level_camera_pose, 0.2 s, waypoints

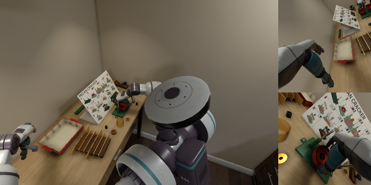R -102 954 995, 2 97 23, -99 0 11, 63, tips 22 2 154, 22 115 155, 8 55 79. L -541 730 447, -28 95 9, 18 15 -97, 119, tips 21 14 152, 30 -130 154, 6 -130 154. Base. Camera 1011, 4 63 78, 100 -6 0
R474738499502597523401500511063t500500500i500500500m500500500 L365683362472595509518515403119t500500500i500500500m500500500 B500500500

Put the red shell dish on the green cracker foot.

R474739499502597523401500511048t500514501i500487501
